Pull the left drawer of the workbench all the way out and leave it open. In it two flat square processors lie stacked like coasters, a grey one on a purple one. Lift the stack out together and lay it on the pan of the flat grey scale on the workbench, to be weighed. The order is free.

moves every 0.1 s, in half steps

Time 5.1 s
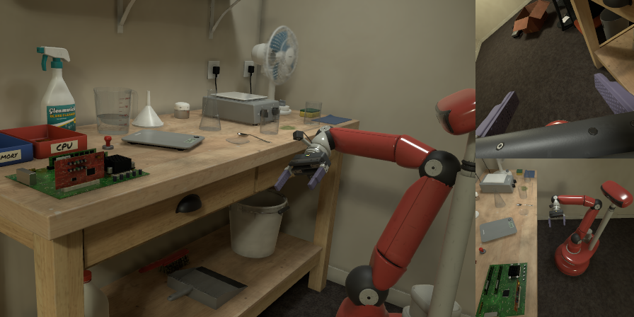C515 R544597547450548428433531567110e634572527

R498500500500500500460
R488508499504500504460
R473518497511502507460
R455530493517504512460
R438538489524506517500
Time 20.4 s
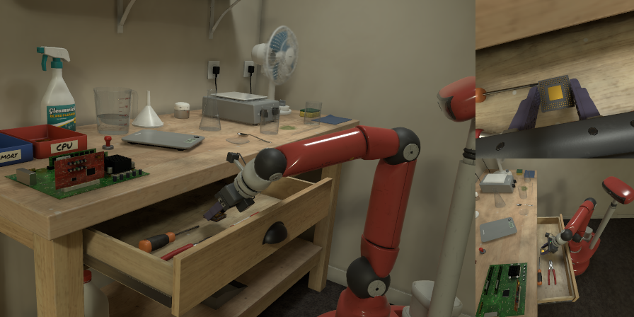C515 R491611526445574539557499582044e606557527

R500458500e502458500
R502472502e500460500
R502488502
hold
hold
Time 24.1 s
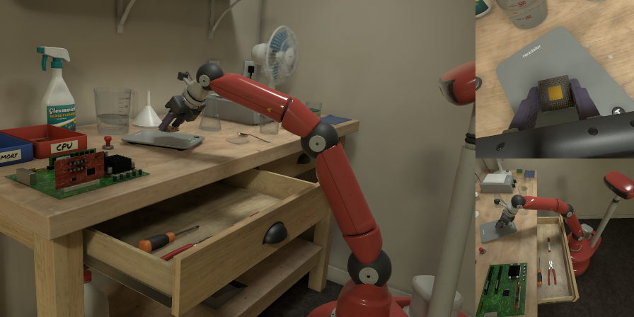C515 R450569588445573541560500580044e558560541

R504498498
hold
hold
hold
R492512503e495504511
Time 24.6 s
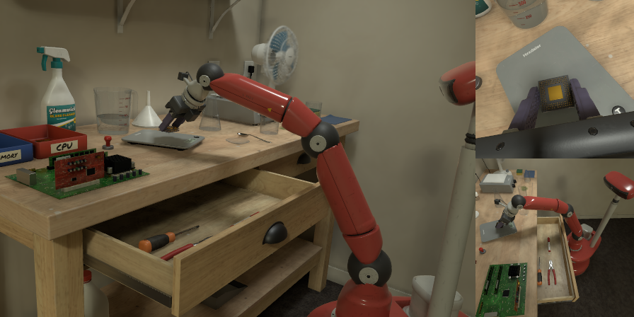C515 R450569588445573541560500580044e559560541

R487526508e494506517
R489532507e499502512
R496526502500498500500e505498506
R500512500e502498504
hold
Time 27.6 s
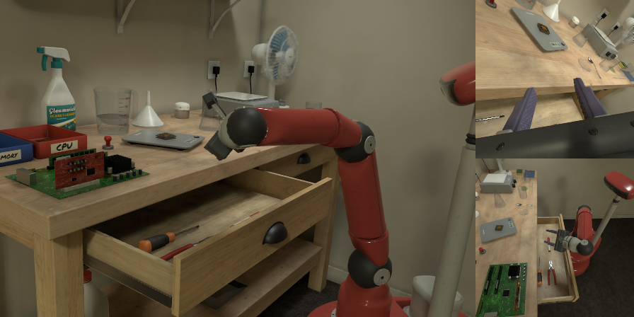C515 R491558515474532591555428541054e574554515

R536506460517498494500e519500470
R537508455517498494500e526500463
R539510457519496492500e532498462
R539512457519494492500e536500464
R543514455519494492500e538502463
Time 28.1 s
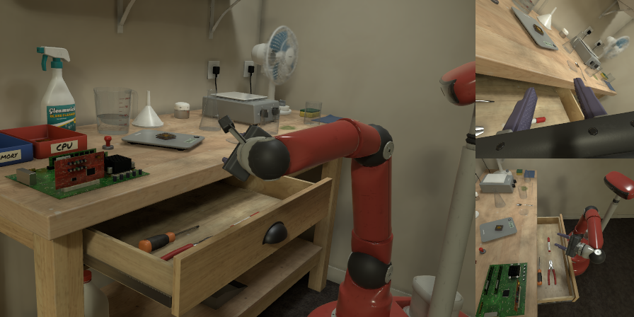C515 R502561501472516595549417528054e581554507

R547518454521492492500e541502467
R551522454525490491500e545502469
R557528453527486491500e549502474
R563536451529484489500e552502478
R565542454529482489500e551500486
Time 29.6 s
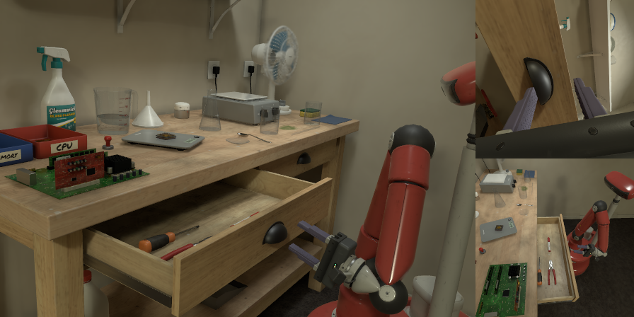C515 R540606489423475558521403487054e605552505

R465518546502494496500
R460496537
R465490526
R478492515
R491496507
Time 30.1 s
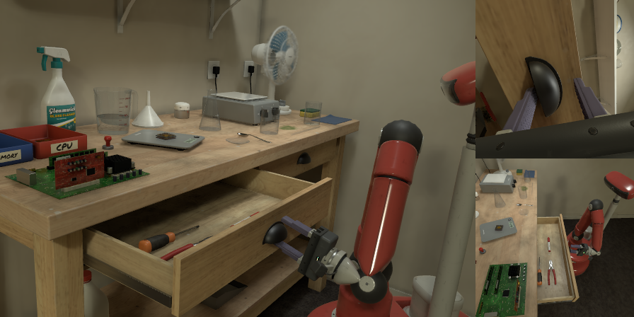C515 R531607497421476556520403486054e600551511

hold
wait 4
R498500502
hold
hold
R500500502500500500460
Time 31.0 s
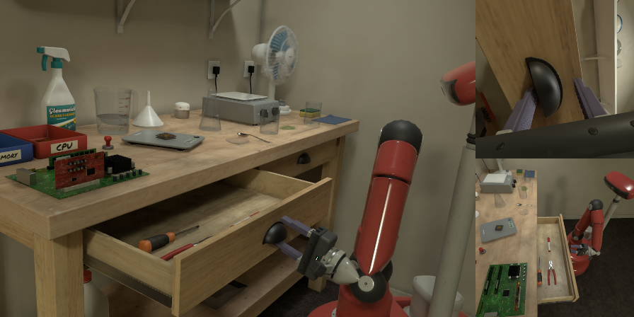C515 R531607497421476556520403486054e600551511

R500500502500500500460
R500498502500500500460
R500498502500500500460
hold
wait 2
R515492494
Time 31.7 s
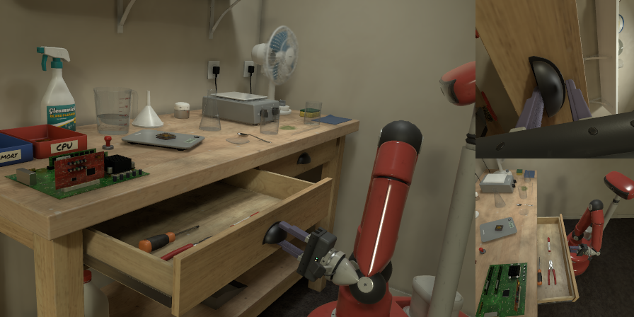C515 R531608498420477556519403487032e600551511

R532492484
R555492468
R571492456
R579492451
R577492451
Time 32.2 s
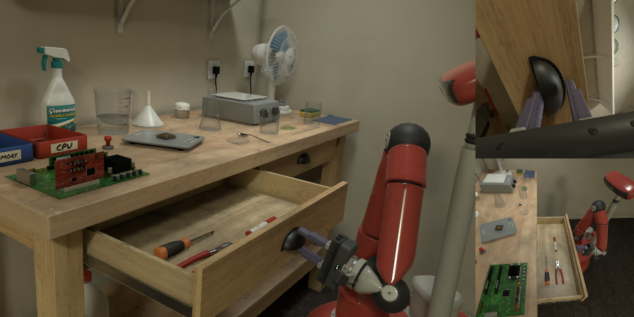C515 R541608491421477556519403487032e605552507

R569492456e536508478
R558492463e532508482
R545492473e525506487
R536490478e519504490
R525490487
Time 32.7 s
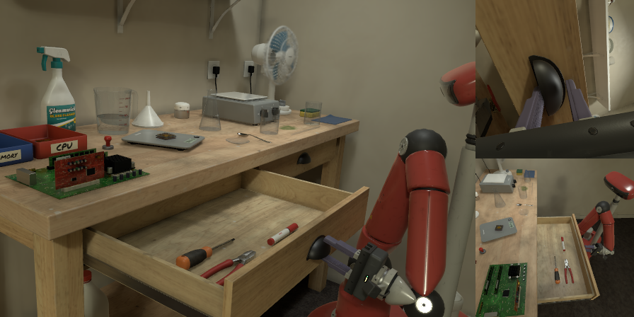C515 R555608481421477556519403487032e611554502

R523490487502498502500
hold
hold
hold
hold
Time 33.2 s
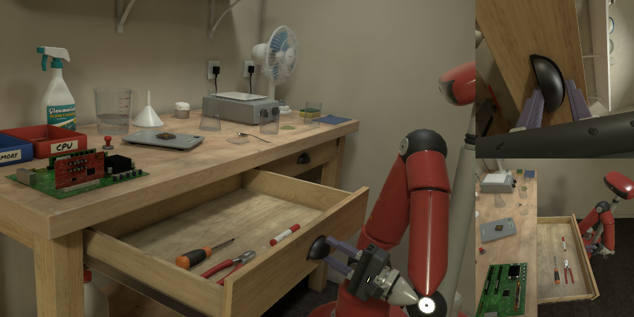C515 R555609481420477556519403487032e612554502

hold
hold
R515488492502500502529
hold
R509496495
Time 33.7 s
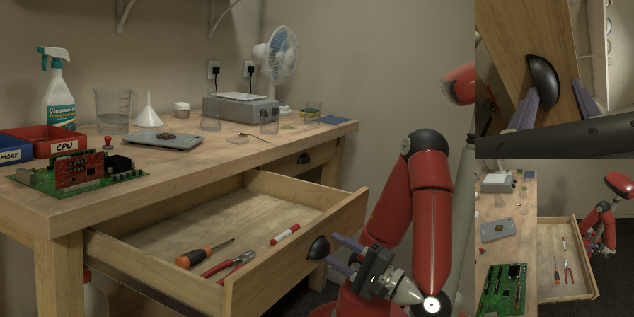C515 R558607479420476555519403487055e612554502

hold
R500500496500498500500
R512498481500496500500
R517492458500488500500
R513484434500478500500
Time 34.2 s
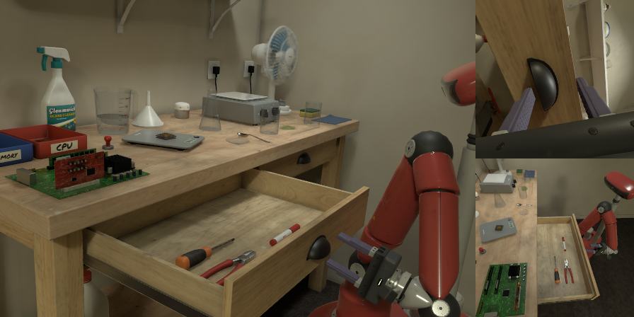C515 R560607474418476552520403487061e614555501

R501476423500470500500
R491472424500470500500
R486474435500472500500
R489480453500478500500
R493488473500486500500
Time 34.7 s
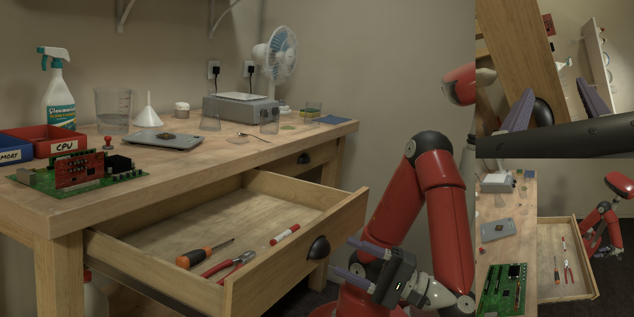C515 R559601456408476531522403492061e613554502

R497494488
hold
hold
R498498502
hold
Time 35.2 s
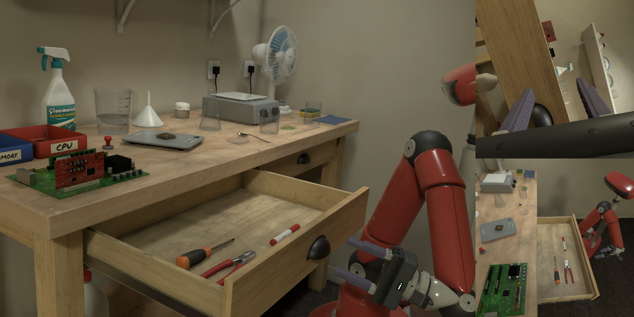C515 R558600455407476528523403493061e613554502

hold
hold
hold
hold
hold
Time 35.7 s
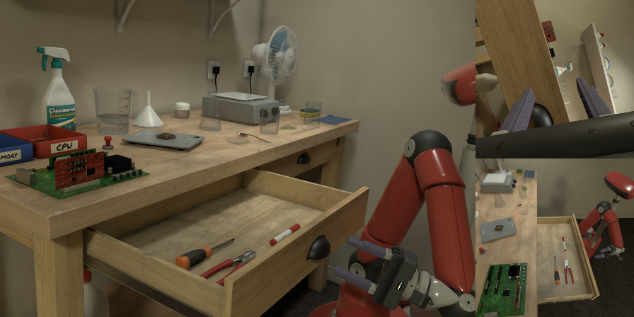C515 R558600455407476528523403493061e613554502

done
